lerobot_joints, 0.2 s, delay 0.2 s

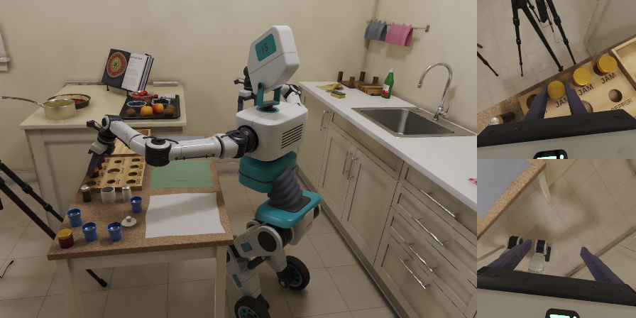R joints 98 56 -66 116 -70 115 -114, 362 -250 140, 0 0 -100, 0 -100 0, 128. L joints 103 72 -98 79 -103 74 38, 560 577 50, 39 23 -89, 50 -86 0, 42. Torso joints 205. Base. Camera -699 1171 744, 56 -71 -44, -77 -63 4
{"right_j1.pos": 98.4, "right_j2.pos": 55.9, "right_j3.pos": -65.8, "right_j4.pos": 116.4, "right_j5.pos": -70.5, "right_j6.pos": 115.2, "right_j7.pos": -114.1, "right_grip.pos": 100, "left_j1.pos": 103.1, "left_j2.pos": 72.3, "left_j3.pos": -97.9, "left_j4.pos": 78.7, "left_j5.pos": -103.4, "left_j6.pos": 73.7, "left_j7.pos": 38.1, "left_grip.pos": 33, "t1.pos": 204.7, "forward.pos": 0.0, "left.pos": 0.0, "turn_left.pos": 0.0}

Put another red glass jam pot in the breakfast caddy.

{"right_j1.pos": 98.4, "right_j2.pos": 55.9, "right_j3.pos": -65.8, "right_j4.pos": 116.4, "right_j5.pos": -70.5, "right_j6.pos": 115.2, "right_j7.pos": -114.1, "right_grip.pos": 100, "left_j1.pos": 102.8, "left_j2.pos": 72.4, "left_j3.pos": -97.9, "left_j4.pos": 78.8, "left_j5.pos": -103.5, "left_j6.pos": 73.4, "left_j7.pos": 38.2, "left_grip.pos": 41, "t1.pos": 204.8, "forward.pos": -0.1, "left.pos": 0.0, "turn_left.pos": 0.0}
